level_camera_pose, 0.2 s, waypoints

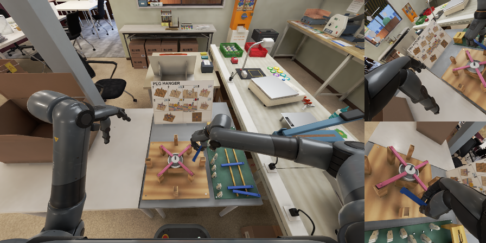R 93 632 369, 18 98 -10, -86 20 46, 8, tips 17 35 123, 25 60 124, 6 59 124, -13 42 56. L -254 417 330, -1 100 -1, -33 -1 -94, 96, tips 17 13 122, 29 -106 123, 6 -107 125, -18 -107 121. Base. Head 0 49. Camera 759, 0 75 66, 100 0 0
R523658342518598490414520546008t500500500i500500500m500500500r500500500 L436604333499600499467499406096t500500500i500500500m500500500r500500500 B500500500 E500500

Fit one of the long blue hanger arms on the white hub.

R508655347525597494405526519000t501508497i500496499m500496498 L437604333499600499467499406096 E500497
